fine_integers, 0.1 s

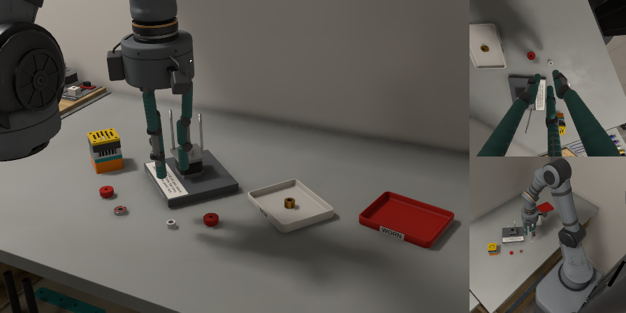R 456 -105 109, 0 0 -100, -99 -10 0, 31. Base. Camera -217 -584 535, 78 42 -46, 46 -89 -3
45590,-10454,10875,-23321,21015,-54,3138,0,0,0

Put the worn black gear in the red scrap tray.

48597,-9249,15693,-23357,21056,21,3140,-4,11,0
